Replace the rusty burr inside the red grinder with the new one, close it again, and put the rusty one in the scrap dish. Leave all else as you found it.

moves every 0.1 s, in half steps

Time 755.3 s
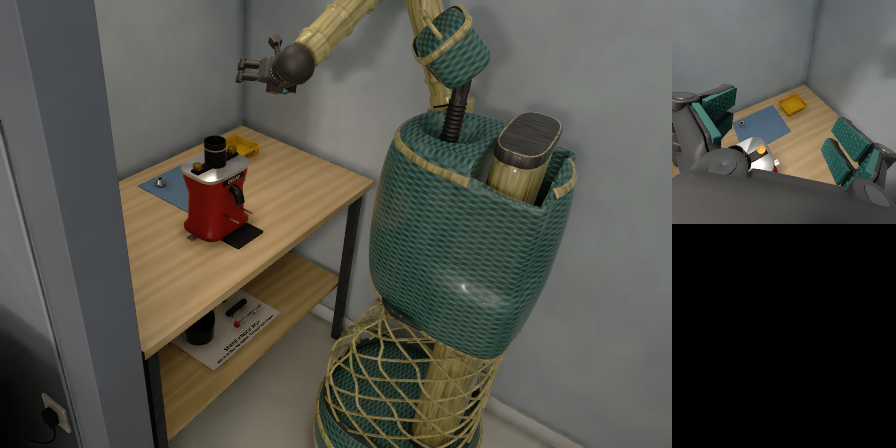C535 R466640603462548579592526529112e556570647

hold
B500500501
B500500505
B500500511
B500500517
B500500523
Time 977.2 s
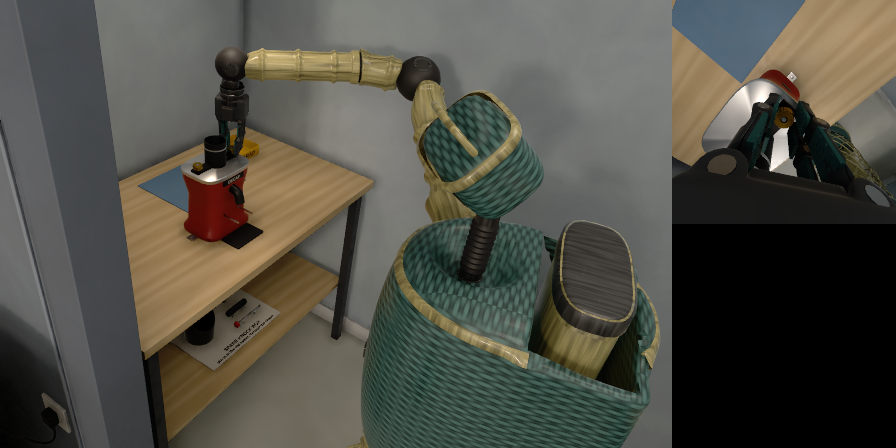C535 R446690605499600500599501487022e566631607

R501498498501606498500
R500498497501604498500
R500498497501590498500
R500498497500568500510
R501498498500540500508e501496498
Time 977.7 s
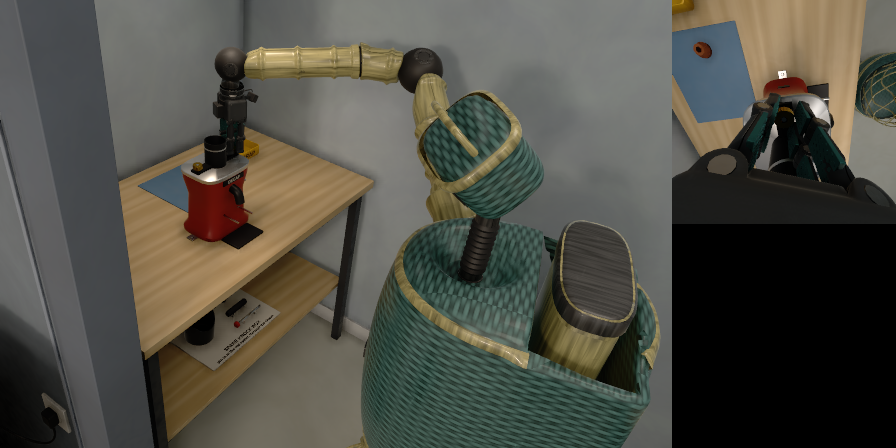C535 R446690605500600500547500412022e566625604

hold
hold
hold
R500490500500478500500
R500478500500450500500
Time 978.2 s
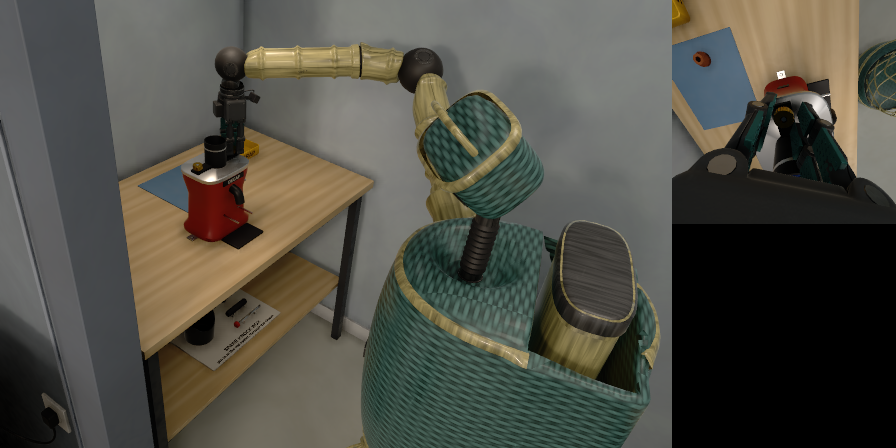C535 R446690605500600500547500412030e566625604

R502478501500422500500
R502486501500404500500
R502494501500396500500
R500498500500394500500
R500498497500394500500e499526512
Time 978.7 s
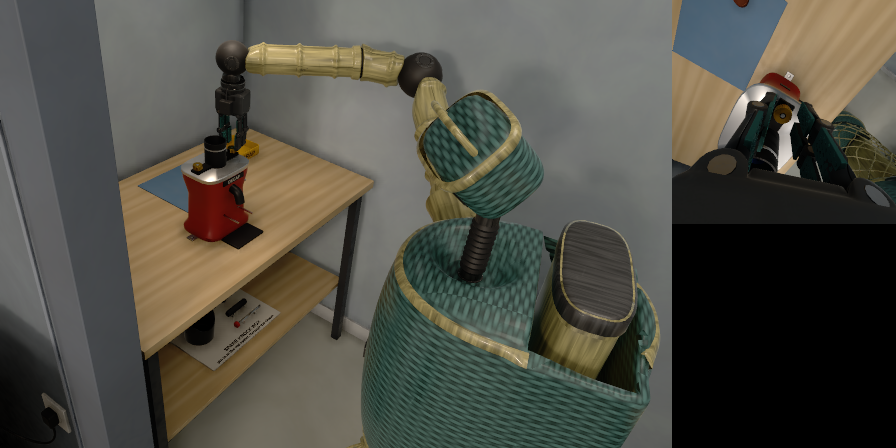C535 R446686606500600500597500478030e567629607

R500498497500394500500
R500500500500392500500
R500500500500392500500
R500498497500394500500
R500498497500394500500
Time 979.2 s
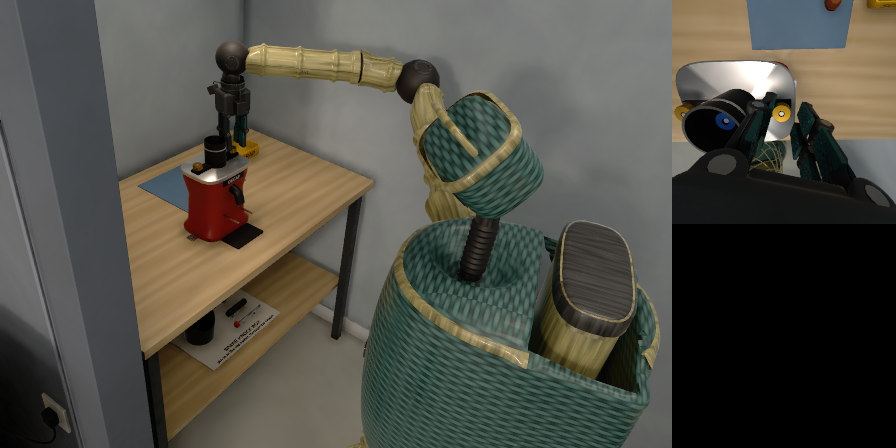C535 R446686606500600500572500570030e566635609

R501500498500394500500
R500500500500394500500
R500500497500394500500e497520508
R500500497500392500500
R500500500500392500500
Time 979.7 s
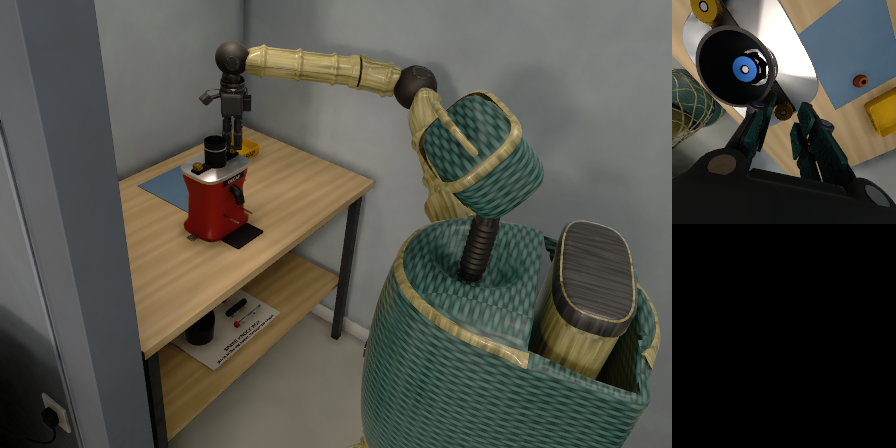C535 R446686606500600500481500598030e566639611

R500502497500394500500
R498506496500394500500
R498514496500394500500
R498522496500396500500
R498516496500412500500e495520506
